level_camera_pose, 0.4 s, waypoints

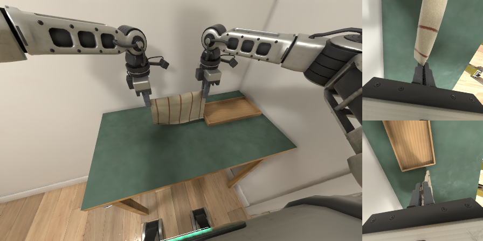R 101 314 436, 0 100 0, 26 0 -96, 6. L -130 305 367, 0 100 0, 27 0 -96, 4. Base. Head -12 48. Camera 474, 0 74 67, 100 0 0
R525579359500600500526500404006 L468576342500600500527500404004 B500500500 E500500

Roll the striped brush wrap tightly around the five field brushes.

R525578360500600500526500404005 L467575343500600500527500404006
